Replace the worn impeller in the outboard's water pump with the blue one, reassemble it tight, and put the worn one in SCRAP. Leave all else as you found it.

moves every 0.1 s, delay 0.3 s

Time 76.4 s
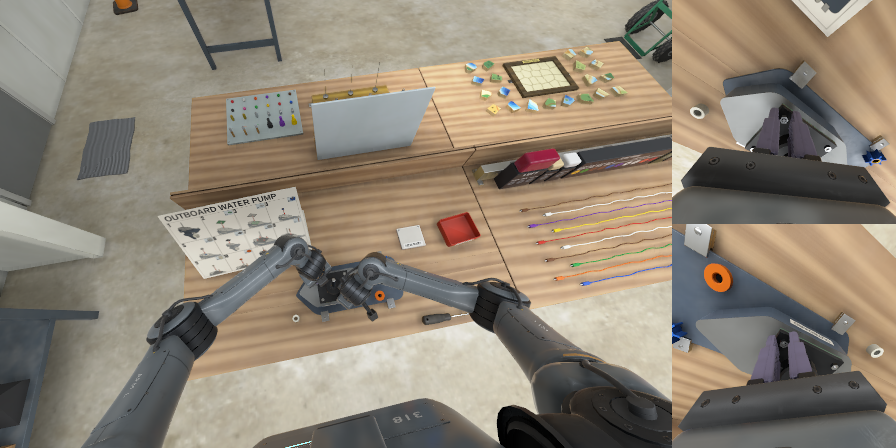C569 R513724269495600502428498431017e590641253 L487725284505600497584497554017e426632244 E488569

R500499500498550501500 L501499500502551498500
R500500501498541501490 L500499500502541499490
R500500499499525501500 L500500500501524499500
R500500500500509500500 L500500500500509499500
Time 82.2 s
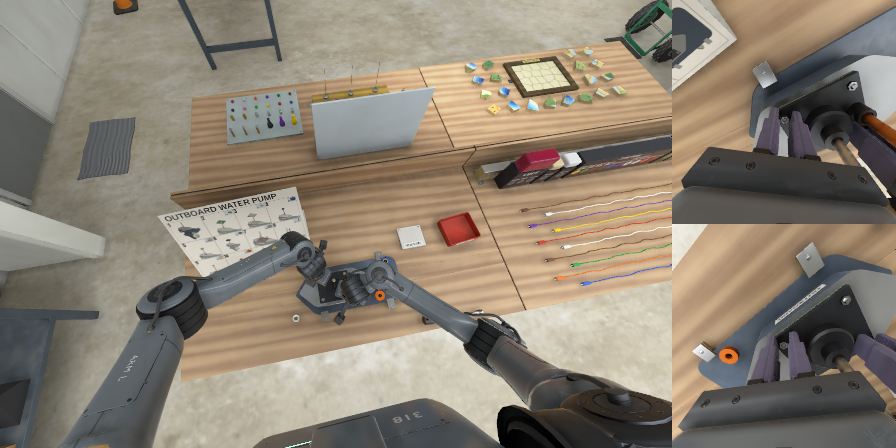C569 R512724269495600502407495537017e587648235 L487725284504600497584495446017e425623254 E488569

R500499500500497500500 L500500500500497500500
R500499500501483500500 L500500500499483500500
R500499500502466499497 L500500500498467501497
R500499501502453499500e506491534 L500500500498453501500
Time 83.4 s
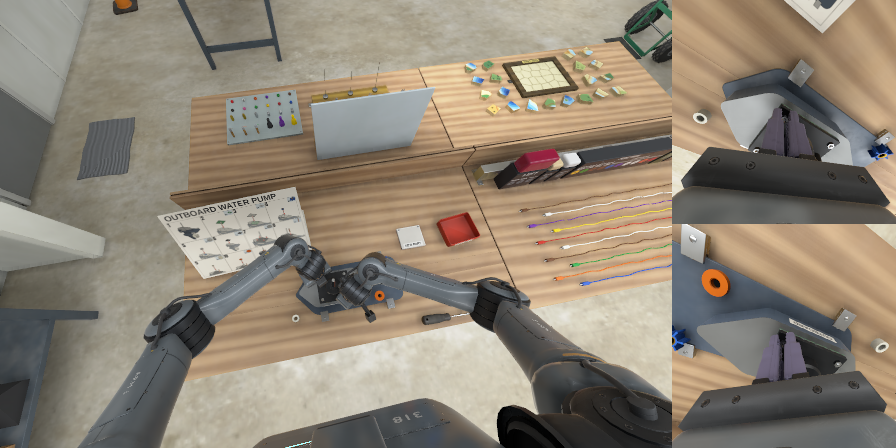C569 R513725269496600502439499421009e590640255 L487724284505600498575497566009e425632244 E488569

R500500500503442498500e494483526 L500501500497442501500
R500500500503441499500 L500501500497441501500
R500500500503441499500 L500501500497441501500e517516476
R500500500504442499500 L500501500497442501500
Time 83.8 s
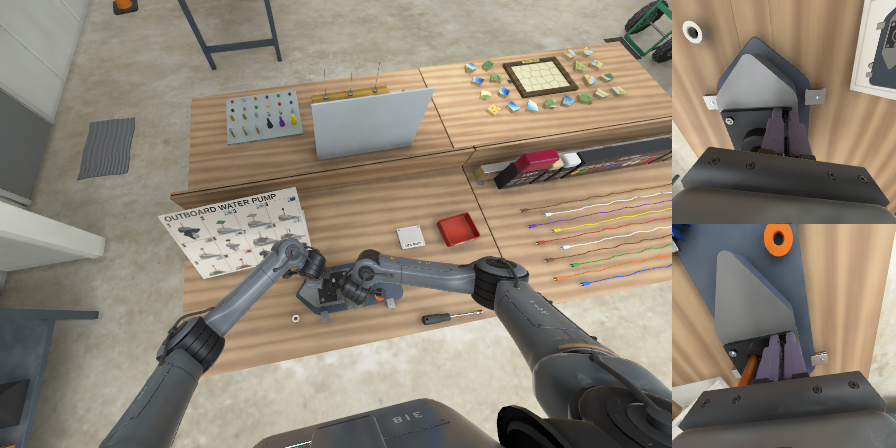C569 R513725269496600502523503403009e588633266 L487725284505600498496502600009e428638236 E488569

R500500500504442499500 L500501500497442501500
R500500500503442498500 L500501500497441501500
R500500500503443498500e485481520 L500501500497443501500
R500500500503449499500 L500501500497449501500
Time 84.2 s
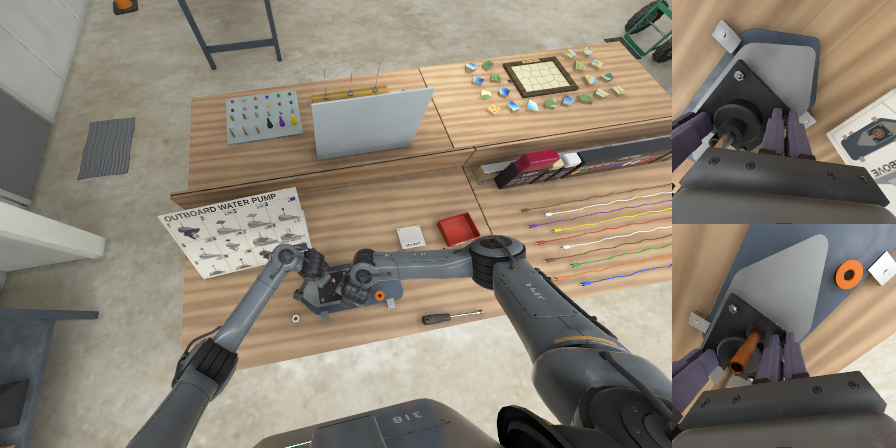C569 R512724269495600502590505457009e585626277 L487724284504600498420504560009e435645226 E488569

R501500500502459499508 L500501500497459501508
R501500500501475499500 L500501500498475500500
R501500500501490499500 L500501500499490500500
hold
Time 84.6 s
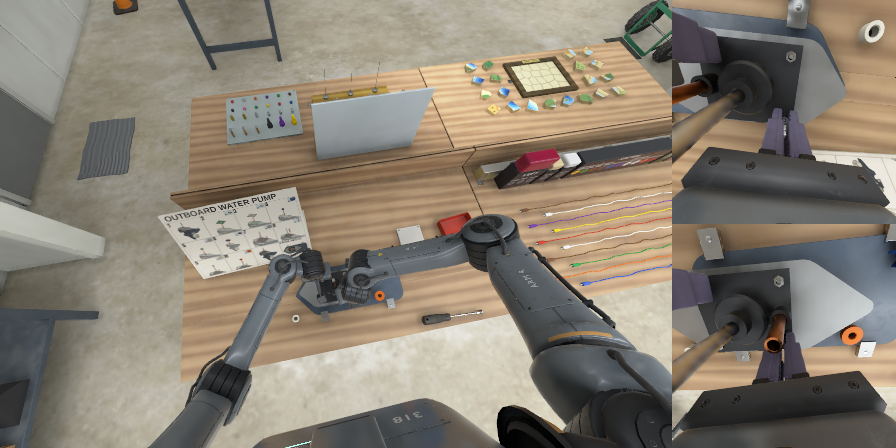C569 R512724269495600503593504535009e580618285 L487724284504600498401504483009e443649215 E488569

hold
hold
hold
hold
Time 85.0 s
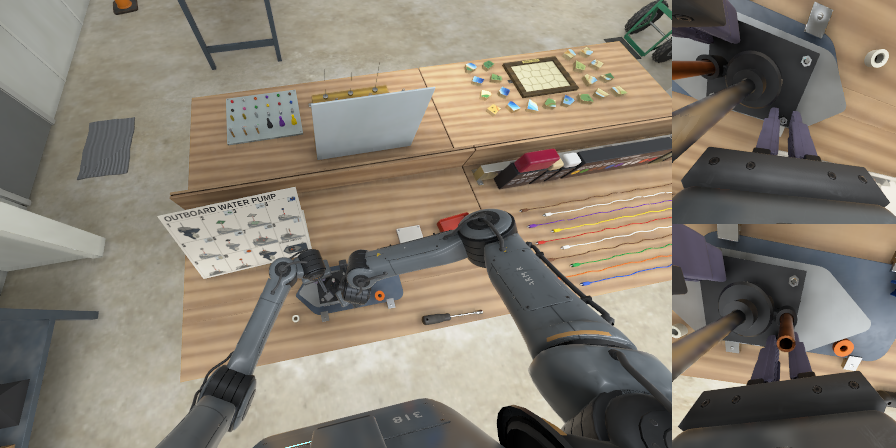C569 R513724269496600503587502550017e578616287 L486725284504600497405503468017e445650212 E488569

hold
R500500500499517501500 L501500500501517499500
R500500500498535501500 L501500500502535499500
R500500500498548501500 L500499501503548499500e484493522
R499499500498555501500 L499499500502555499500
R500500500498557502500 L499500500502558499500
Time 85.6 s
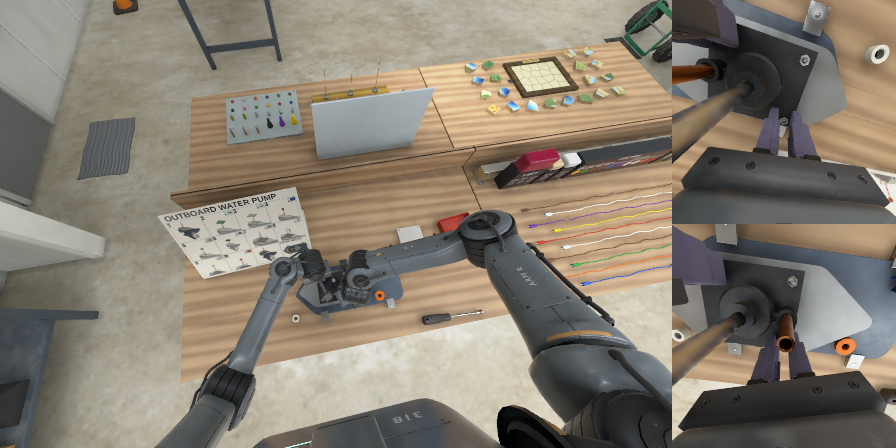C569 R512724269495600503591503540017e579617286 L487725284505600497403504478017e445649214 E488569

R500500500498558502500 L500500500502558498500
R501500500497558501500e509515481 L500499500502558498500
R499500500497558501500 L499499500502558498500
R499500500498559501500 L499500500502558499500
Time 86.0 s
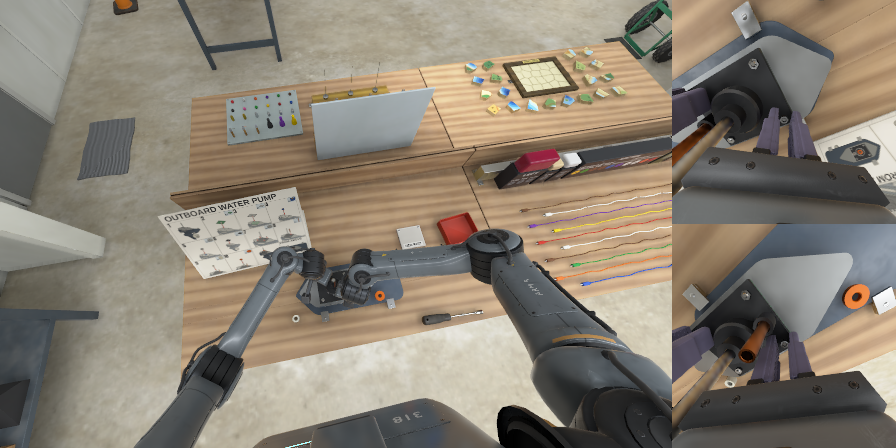C569 R512724269495600503593505463017e584625278 L487724284504600498416504555017e437646224 E488569

R500500499498559501500 L500500500502558499500
R500500500498558502500e506515478 L501500500502558498500
R500500500498558502500 L500499501503558498500
R500499500497559502500 L500499500503558498500
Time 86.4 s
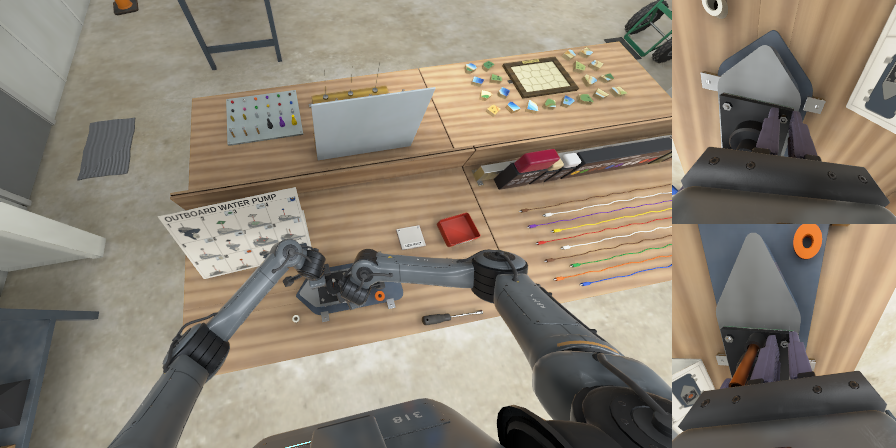C569 R512724269496600502530504405017e588632269 L487724284504600498490503599017e430640234 E488569

R499499499497558502500 L500500499502558498500
R499500500498558501500 L501500500502558498500
R500500500498558501500e498513470 L500499501503558498500
R500500499497558502500 L500499500503559499500
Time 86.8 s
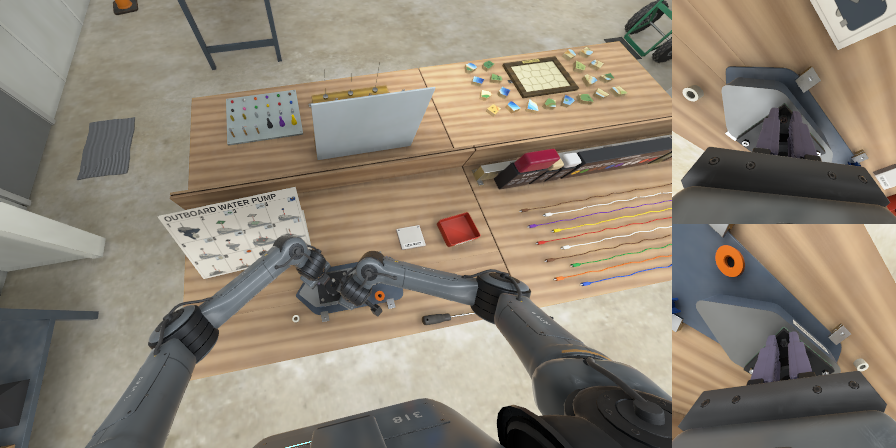C569 R513724269495600502444499417017e590638258 L487724284505600498570498571017e426633243 E488569

R499499500497557502500 L500499500503557499500
R500500500498551501500 L501499500502550498500
R500500500499541501490e496507475 L499500500501541499490
R500500500499524500500 L500500500501525499500
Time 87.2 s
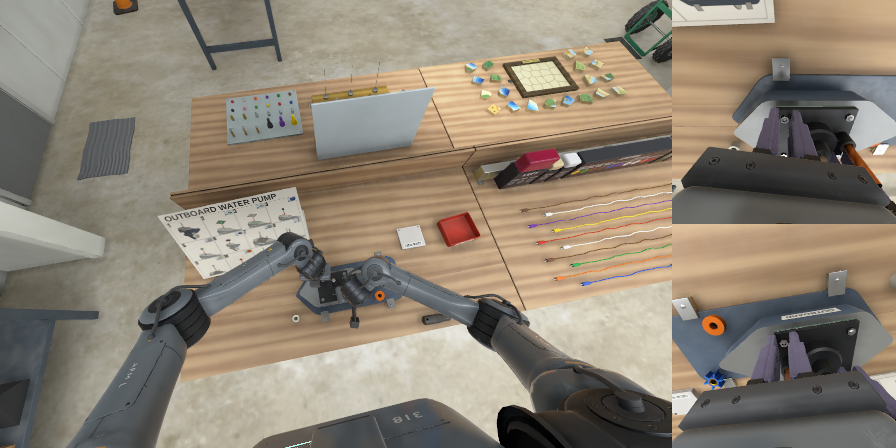C569 R512724269495600502401495490017e589645244 L487724284504600498599495490017e424626251 E488569

R500499501500509500500 L501500501500510499500
L499500500500502500500
R500500500500497500500 L500500500500497500500
R500499500501483500500 L500500500499482501500
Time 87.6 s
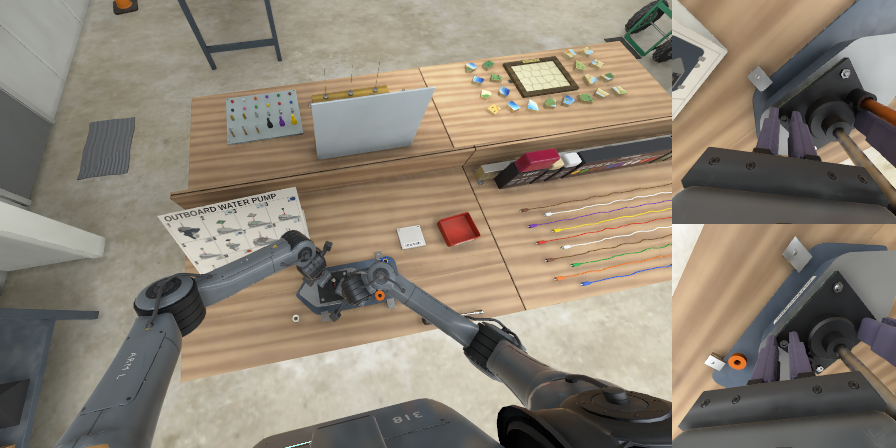C569 R513724269495600502413495549017e586648232 L487724284505600497576495435017e424621255 E488569

R500499500502466500497 L500500500499465501500
R499499500502452499500e507489534 L500500500498453501497
R500499500503445498500 L500500500497445502500
R500499500503442498500 L500500500497442502500
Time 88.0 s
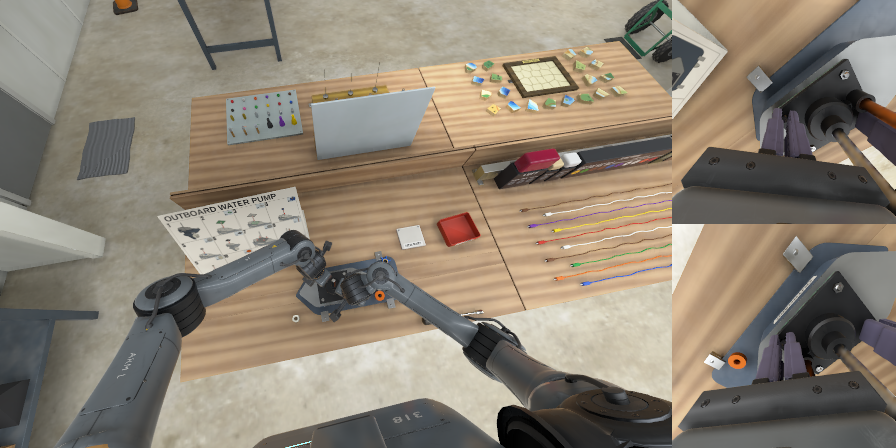C569 R513724269495600502409495541009e587648234 L487724284505600497582494442009e424622255 E488569

R500499500503441499500 L500500500497442501500
R500499500502442499500 L500500500497442501500
R500499500503442498500e498484532 L500500500497442502500
R500499500503442498500 L500500500497442502500
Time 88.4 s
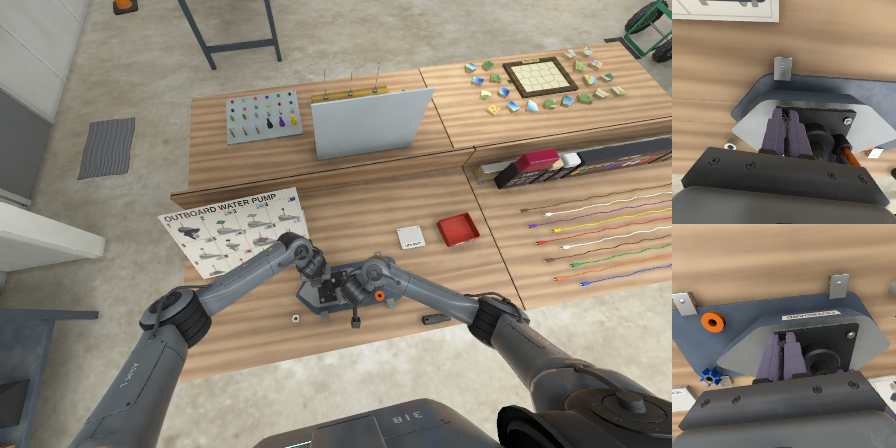C569 R512724269496600502407497464009e589643249 L487724284504600498598496518009e425628248 E488569

R500499500503442498500 L501500500497441501500
R500499500503442498500 L501500500497441501500
R500499500503441499500 L501500500497442502500
R500499500503441499500 L501500500497442502500
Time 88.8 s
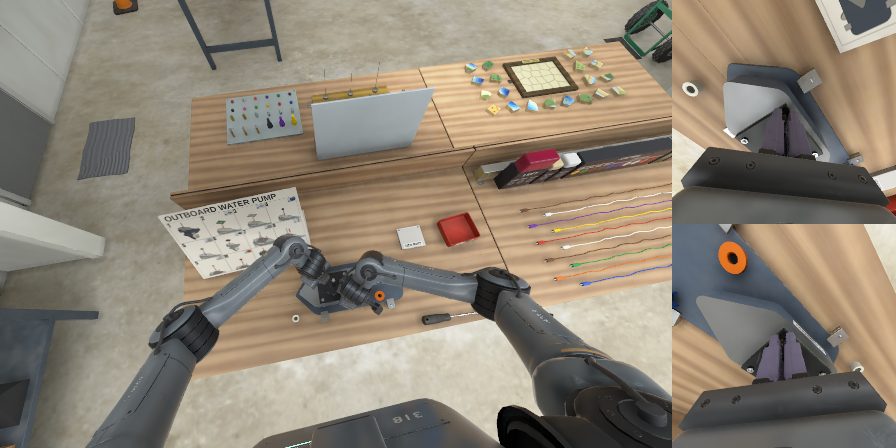C569 R512724269495600502469501405009e589636262 L487724284505600498549500587009e427635241 E488569

R500499500503442498500e491482524 L501500500497442501500
R500499500503442498500 L501500500497442501500e518515475
R500499500503442499500 L501500500497441501500
R500499501503442499500 L501500501497441501500
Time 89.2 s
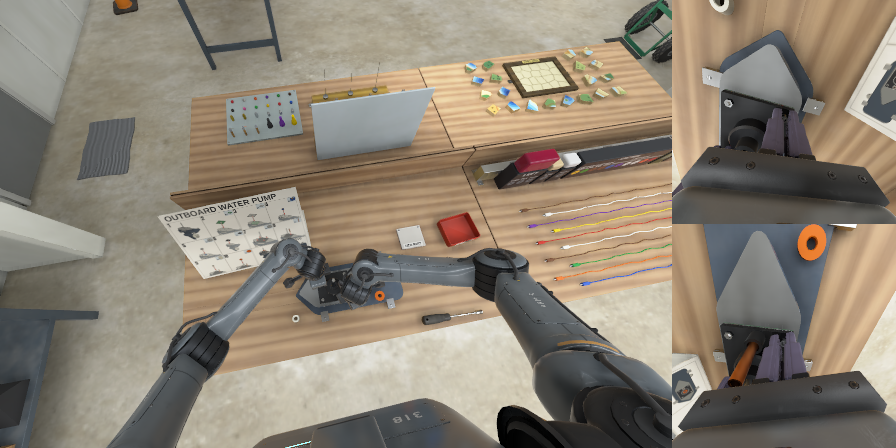C569 R512724269495600502555504417009e587629272 L487724284504600498463504593009e431641232 E488569

R500499501503443498500 L501500501497443501500
R500499501503448498500 L500500500498449501500
R501499501502458499500 L500499500498458501500
R500497501501476500500 L500497500498476501500
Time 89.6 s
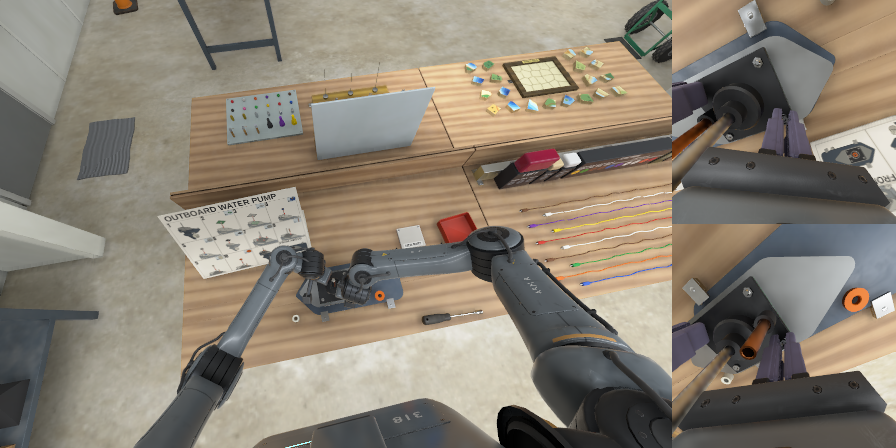C569 R512724269495600502599505490009e583621281 L487724284504600498404505529009e439647221 E488569

R500495501501492500500 L500495500
hold
R500498500 L501499500
hold
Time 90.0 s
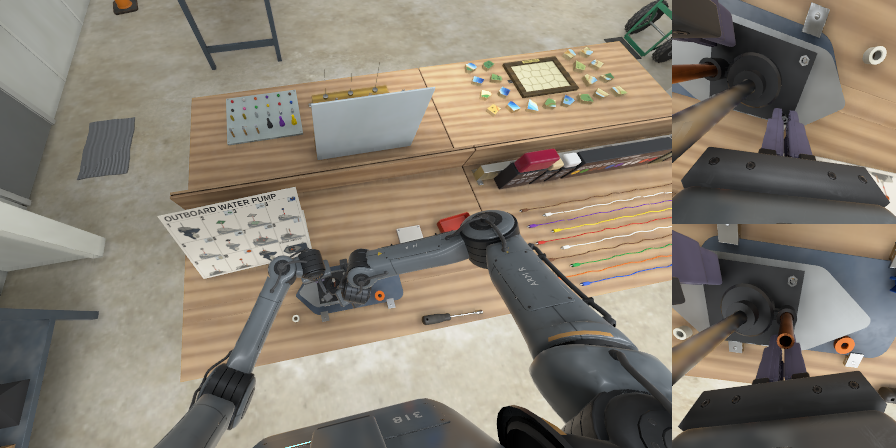C569 R512723269495600502587503549009e579616286 L487723284504600497405503469009e445649213 E488569

R500500500
R500500500500501500500
R502498501500505500500 L498498499501503500500
R507496504499511500500 L495496496501508499500
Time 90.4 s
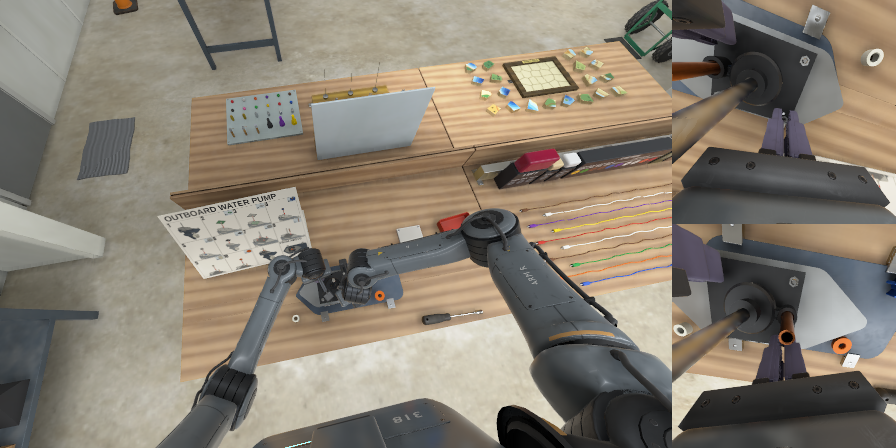C569 R513722269495600503587503549009e579616287 L487722284504600497405503469009e446650213 E488569

R515498509499523501500e518498497 L488497491501519499500
R522500513498535501500 L482501487501528499500
R523502513498538501500 L481504488501528499500
R520505511499533501500 L485506490501522500500
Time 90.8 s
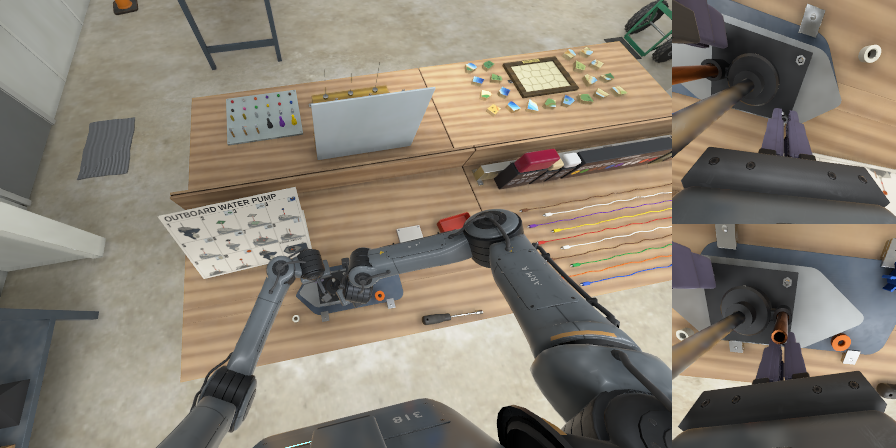C569 R514721270495600503591503542009e581616286 L486721283504600498403504474009e445650212 E488569

R512510507499521500500 L492510494500513500500
R505514503500509500500 L497513498500505500500
R501512501 L499511500
R500508500500500500508 L500508500500500500508
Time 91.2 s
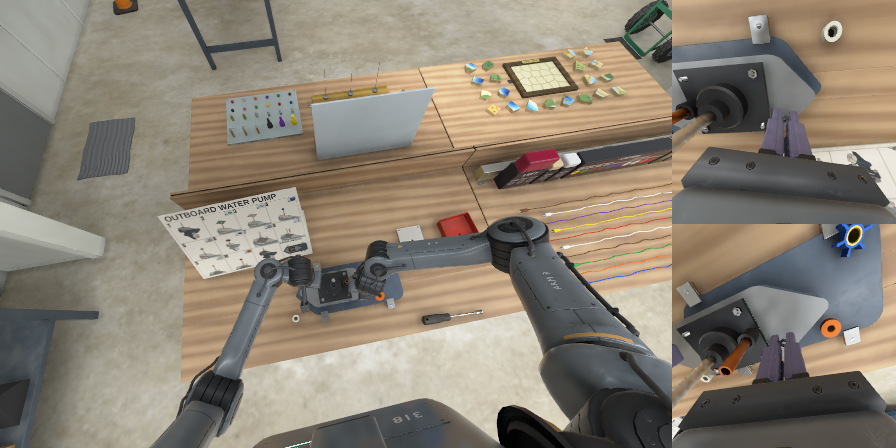C569 R523722275495600503600505491009e592616282 L478723278504600498401505512009e438650210 E488569

R500504500
hold
hold
hold
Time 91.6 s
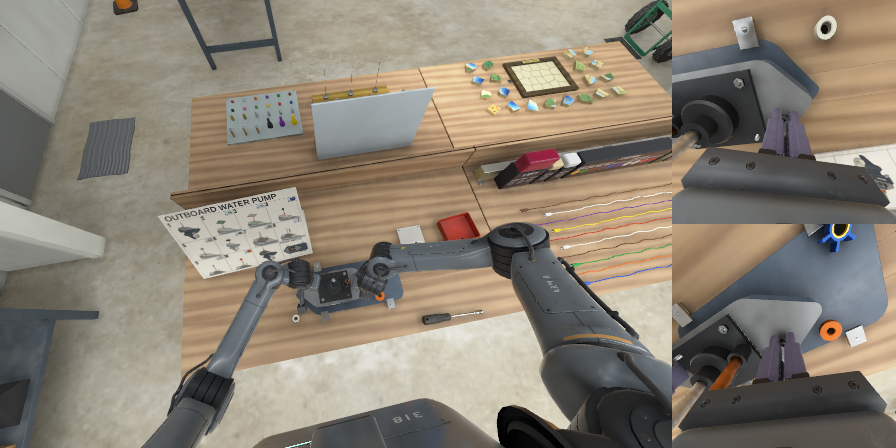C569 R525727276496600503598505483009e592619281 L478728277504600497402505517009e434649212 E488569

hold
R500500500
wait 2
R500492500 L500491499
R500484501500503500500 L500484498500504500500e506502498
R499486506499517500500 L500486495501517500500
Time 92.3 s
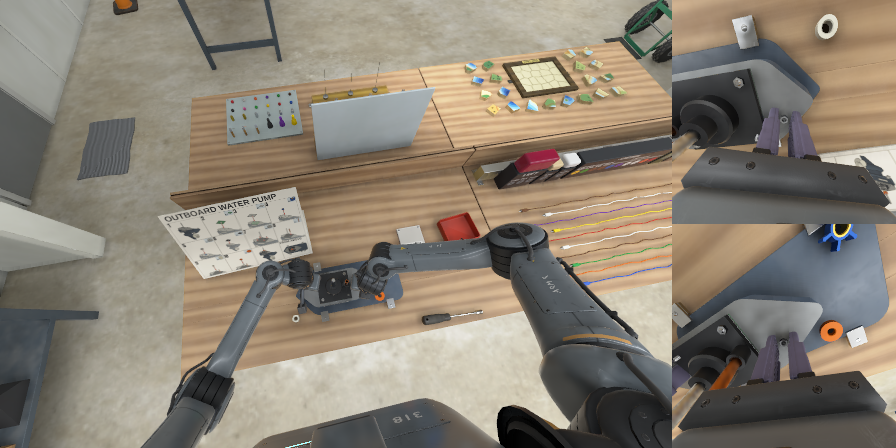C569 R524728276496600503598505483017e592619281 L478728278504600498402505517017e434649212 E488569

R498491511498531500500 L499492491502530500500
R498495513498541500500 L498495486502541501500
R498496515498548499500e497507495 L499496484502548501500
R498496516498550499500e495507496 L499496483502550501500
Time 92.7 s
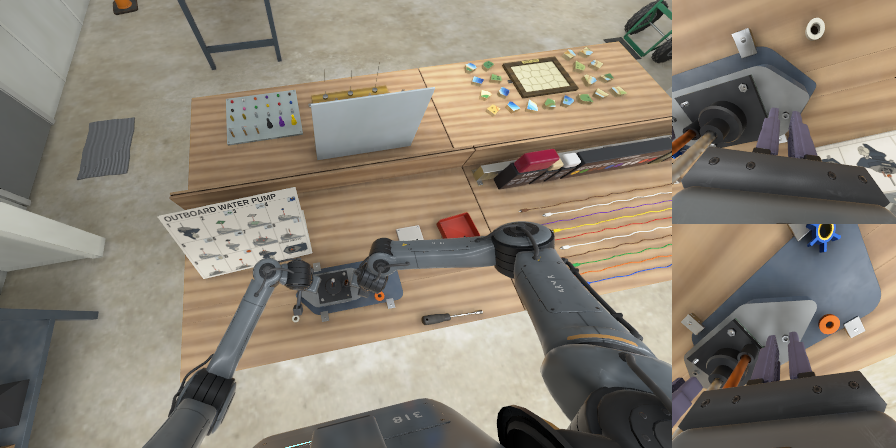C569 R524722278496600503594505466017e594618281 L478722276504600498406505534017e435649211 E488569

R496496517498551499500 L498496483501550501500
R497497515498551499500 L500496484501550501500
R496496514499551499500 L502497486501551501500
R492498510499551499500 L506499490501551500500
